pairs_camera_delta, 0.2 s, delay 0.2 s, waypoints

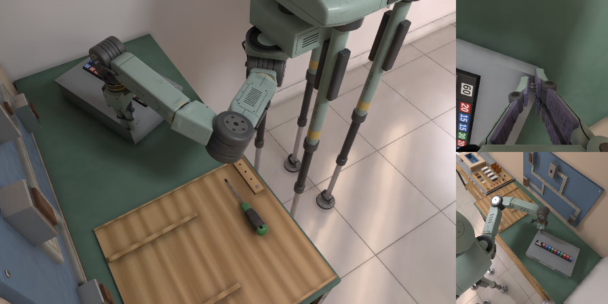R -290 -91 1105, 1 60 80, -31 76 -57, 7. Base. Camera 923, -1 -60 -80

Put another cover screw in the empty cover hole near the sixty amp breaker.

position x=+0 y=+0 z=+0 rotation rx=-0.2 ry=-0.1 rz=-0.3 grip=+7 | base forward=+0 left=-1 turn_left=+0.0
